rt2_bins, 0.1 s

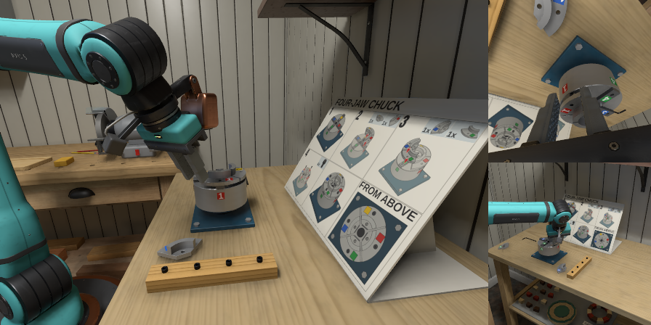R 560 -126 989, 28 35 -89, -81 59 -1, 27. Camera 646 -569 1134, 2 96 -28, 100 -3 -4

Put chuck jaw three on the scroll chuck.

0 123 120 118 132 124 107 191
